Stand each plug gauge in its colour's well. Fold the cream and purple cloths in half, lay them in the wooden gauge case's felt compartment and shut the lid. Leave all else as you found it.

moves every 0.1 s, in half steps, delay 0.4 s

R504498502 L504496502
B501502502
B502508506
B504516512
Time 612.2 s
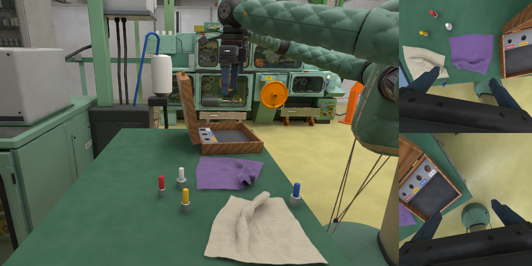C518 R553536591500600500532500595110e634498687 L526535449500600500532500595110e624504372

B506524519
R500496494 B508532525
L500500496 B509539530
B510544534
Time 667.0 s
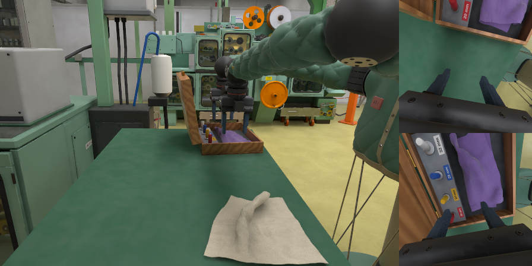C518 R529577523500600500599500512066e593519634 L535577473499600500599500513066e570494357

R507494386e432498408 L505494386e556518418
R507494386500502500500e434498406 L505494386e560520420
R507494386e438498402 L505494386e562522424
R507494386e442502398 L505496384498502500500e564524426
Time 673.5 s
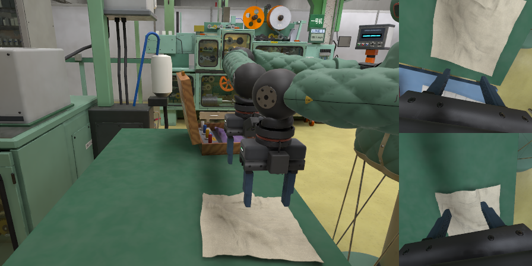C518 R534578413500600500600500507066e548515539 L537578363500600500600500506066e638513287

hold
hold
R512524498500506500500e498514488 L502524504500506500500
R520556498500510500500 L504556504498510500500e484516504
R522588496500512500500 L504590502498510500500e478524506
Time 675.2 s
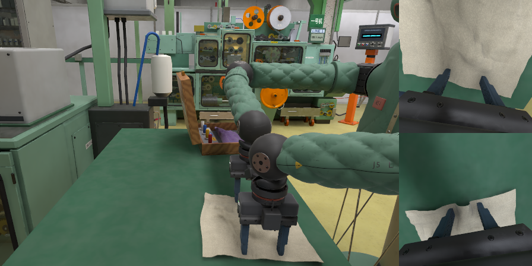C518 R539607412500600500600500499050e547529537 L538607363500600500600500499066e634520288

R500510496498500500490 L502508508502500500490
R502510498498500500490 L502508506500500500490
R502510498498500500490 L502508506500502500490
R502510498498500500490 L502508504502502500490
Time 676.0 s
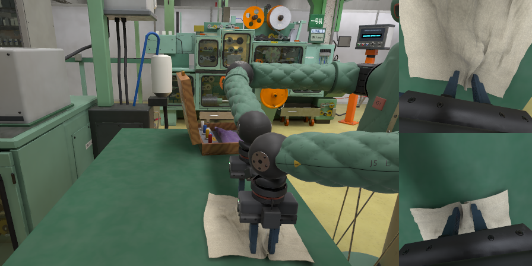C518 R538607412500600500600500499026e547530535 L538607364500600499600500499022e633520288

R502510500498500500492 L502508502500500500495
R500510500498500500492
R500510500500500500494
R500510500500500500494
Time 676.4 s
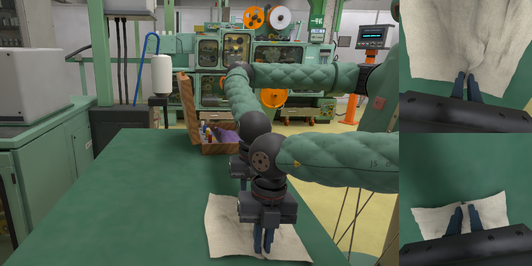C518 R539607411500600501600500499017e547530535 L538607365500600499600500499006e633520288

hold
hold
R504484502 L500482500
R504456504 L500452500
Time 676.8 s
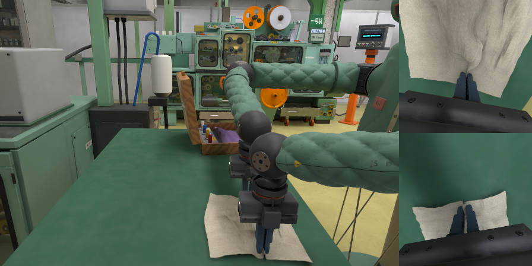C518 R538607411500600500600500499007e547529535 L538607365500600499600500499002e633520288

R504426506498500498490 L500420502502500500500e502476502
R504402510 L504400504500500498500
R506386512500500496500 L506386506500500496500
R506384514500500494500 L506382510500500494500
R504382516500500492500 L504382516500500492500e482462514
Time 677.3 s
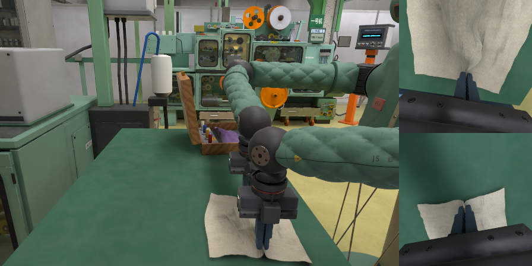C518 R538602411500600500600500499002e547528536 L537602364500600500600500499002e634520288

R502386526500500492500 L504386524500500492500e474456520
R506398548500500492500 L506398546498500492500e462456526
R508410570500498494500 L512410570500498494500e452462532
R512436594500498494500 L516436598500498494500e442462538
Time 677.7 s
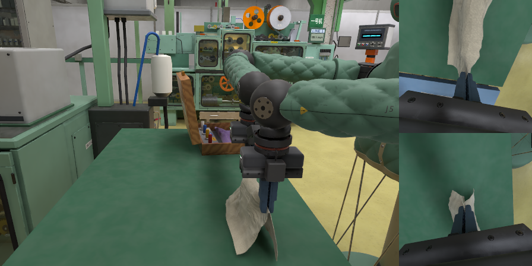C518 R539579414503600500600497499002e548517539 L538579365503600500600497499002e636514288

R512462608500498496500 L518462608500496496500e436464544
R511482616500496496500 L517482616e430470548
R511494618 L517492618500496498500e426476552
R513500618502496496500 L519498618e424480556
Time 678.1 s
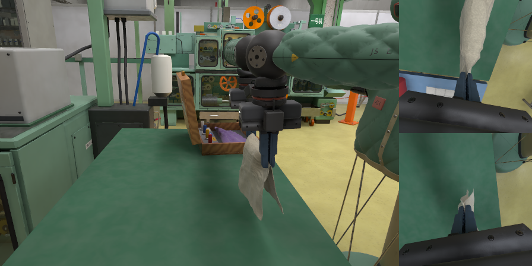C518 R539560424508600500600492500002e550508548 L539560376508600500600492500002e631504292

R513498616 L517498616500496498500e424480560
R513498620500496498500 L519498620e422478568
R513498618500496498500 L519498618502496498500e426478570
R513498620 L519498620502496498500e424480576
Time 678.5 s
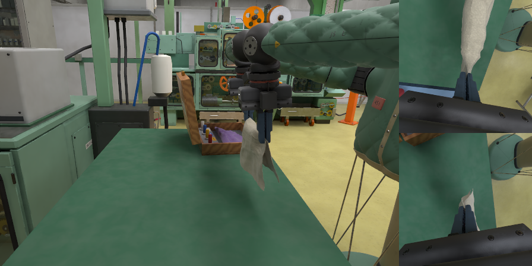C518 R541557445509600500600491502002e555507570 L542556397509600500600491502002e619497301

R513496620502498498500 L519496620e424480582
R511498620500496496500 L517498622500498498500e424482586
R511498618500496496500 L517498620500496498500e428484590
R513498618500496498500 L517498618502496496500e432486592
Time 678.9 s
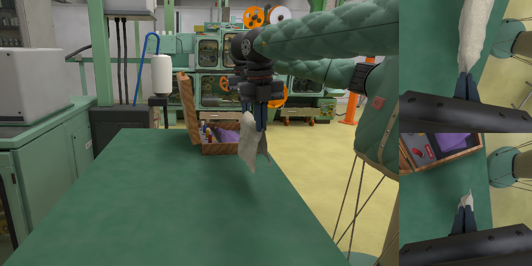C518 R544557472511599500599489504002e563509592 L546557423511599500599489505002e605491313

R513496618502496498500 L519496618502496498500
R513496618e572514580 L521496618
R515498616502496498500e576516578 L521500616500496498500
R515498610e576518572 L519500612
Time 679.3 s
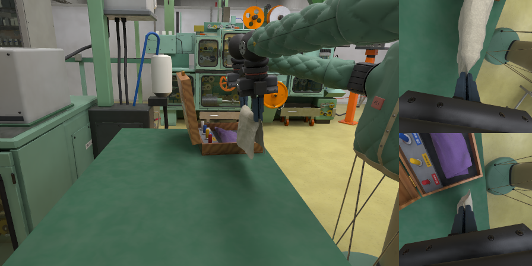C518 R546557496512599500599488507002e575512613 L549557448512599500599488507002e591486330

R517498612500496498500e578522566 L521498612502496500500
R517498610e580520562 L523498610
R520498606502496500500 L526498606502496500500
R520498608502496500500 L525498610e463500610
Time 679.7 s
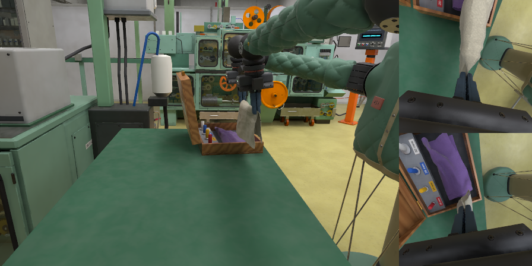C518 R548557521513599501599487509002e592514632 L553557472514599500599486509002e579482349

R518502606 L524502606500496500500e467500610
R516518600500498500500 L522520600e470510606
R516540588502496500500 L520542588502498500500e470526596
R510566556 L512566556502498500500e472540568
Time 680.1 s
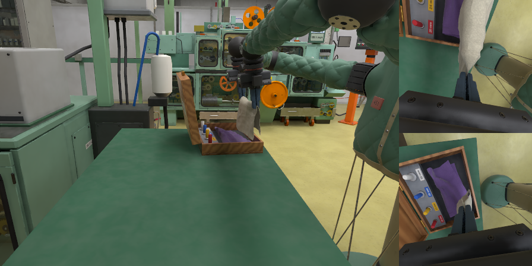C518 R552557544513599501598486512002e610518646 L557557496514599501598486512002e570479370

R502580528 L504582528e474550544
R488584506 L490588504e476556528
R476580496500500502500 L476582496500500502500e478554520
R460570492498500504500 L460570492500500504500e480552514
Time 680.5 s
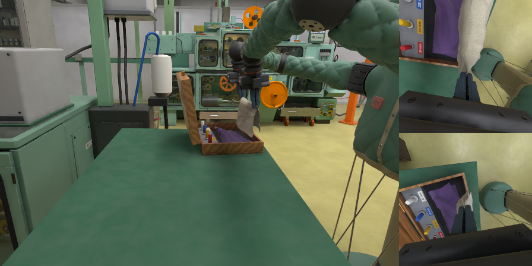C518 R554563564514599502598486514002e627523656 L561563516514599501598486513002e565479390

R450560492 L450558492e484546512
R444556490 L442554490
R442552490 L442552490
R442552490502500500500 L442556490
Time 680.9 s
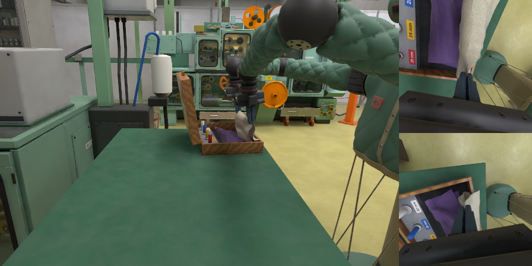C518 R551581565513599502598486514002e629528657 L558581518513599501598487514002e561488396

R446552490502500498500 L446554492500500498500e486552512
R458544492 L458546494
R470534494 L470534494
R486518496 L486518496
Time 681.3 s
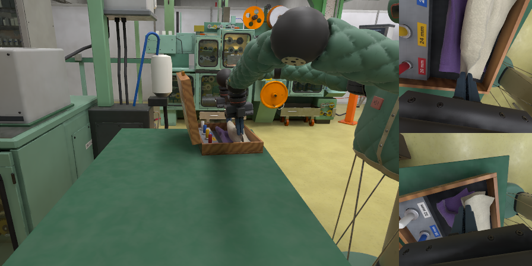C518 R539593564513599501598487513002e622531654 L546592516513599501598487513002e558496397

hold
hold
hold
hold
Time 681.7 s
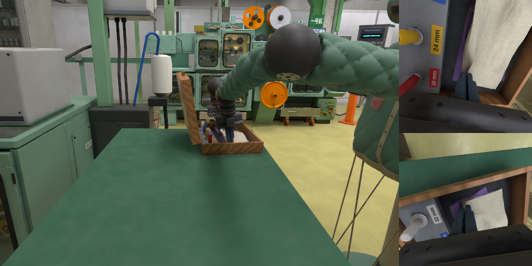C518 R530602563514599502598486513003e614534650 L537602515514599501598486513002e556504398

hold
L500498496
hold
L500498496
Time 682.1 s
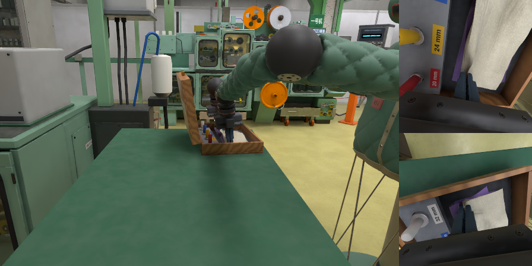C518 R530602563514599502598486513003e613534649 L537602515514599501598486513002e556505398

hold
hold
hold
R496500498498498500518 L496494498502500500519
